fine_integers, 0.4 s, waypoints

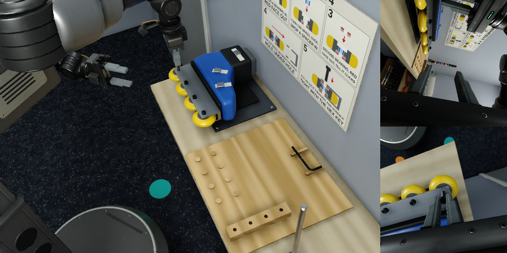R 567 -127 856, 0 0 -100, 68 73 0, 12. L 409 -39 882, 13 -99 0, 0 0 100, 46. Camera -185 -747 1605, 52 43 -74, 51 -85 -13
56691,-12651,85637,-11556,-29198,42,1168,40916,-3906,88236,15691,1009,1010,4576

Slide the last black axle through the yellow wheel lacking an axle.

56657,-12632,83262,-11544,-29209,41,19,40943,-3919,88229,15692,1008,1009,4576
